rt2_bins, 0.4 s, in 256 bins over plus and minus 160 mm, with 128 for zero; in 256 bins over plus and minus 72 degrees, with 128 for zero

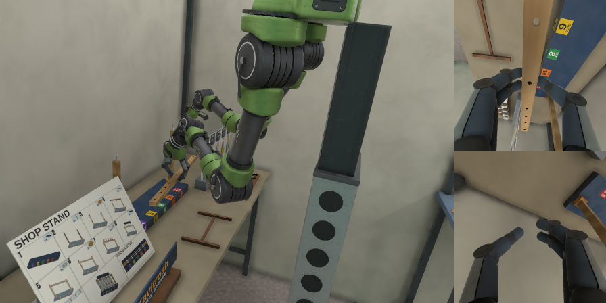R 652 -517 238, 33 14 -93, -55 83 -7, 20, tips 0 -19 145, 12 18 146, -12 18 146. L 474 -120 193, -2 -20 -98, 99 13 -4, 18, tips 0 17 145, 12 -18 147, -12 -18 146. Base. Camera -105 1002 794, 30 -89 -36, -93 -35 10

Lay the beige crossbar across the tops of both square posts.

0 128 128 128 128 128 128 215 128 128 128 128 128 128 128 128 128 173 125 198 126 128 122 248 128 128 128 128 128 128 128 128 128 128 128 128
